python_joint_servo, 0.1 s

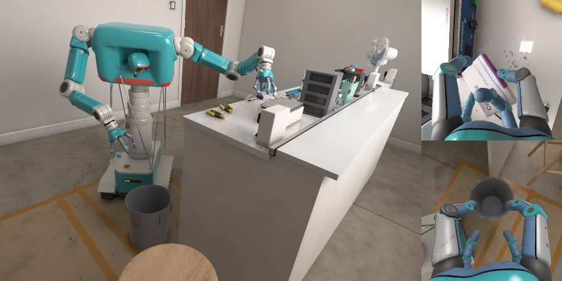R joints 41 11 -48 74 45 -55 112, 476 36 524, 19 54 -82, 47 -78 -41, 69, tips 0 -42 123, 41 0 123, 0 41 123, -41 0 123. L joints -5 66 47 91 -106 93 -102, 368 689 831, 51 0 -86, 8 -100 5, 57, tips 0 21 122, 50 0 123, 0 -49 125, 17 0 79. Torso joints 266. Camera 1604 334 1144, -90 8 -43, 5 99 10
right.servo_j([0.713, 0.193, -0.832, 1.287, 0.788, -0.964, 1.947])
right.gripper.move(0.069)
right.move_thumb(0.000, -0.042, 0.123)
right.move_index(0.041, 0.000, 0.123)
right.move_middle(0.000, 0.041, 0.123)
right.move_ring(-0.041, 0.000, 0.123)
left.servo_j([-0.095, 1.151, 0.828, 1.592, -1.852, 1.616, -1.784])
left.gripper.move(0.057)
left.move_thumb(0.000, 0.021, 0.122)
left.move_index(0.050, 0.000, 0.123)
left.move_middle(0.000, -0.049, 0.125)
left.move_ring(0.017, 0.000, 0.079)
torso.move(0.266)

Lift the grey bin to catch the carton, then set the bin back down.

right.servo_j([0.713, 0.194, -0.832, 1.289, 0.788, -0.965, 1.948])
right.gripper.move(0.070)
left.servo_j([-0.032, 1.231, 0.790, 1.584, -1.699, 1.705, -1.754])
left.gripper.move(0.042)
left.move_thumb(0.000, 0.011, 0.117)
left.move_index(0.051, 0.000, 0.123)
left.move_middle(0.000, -0.035, 0.125)
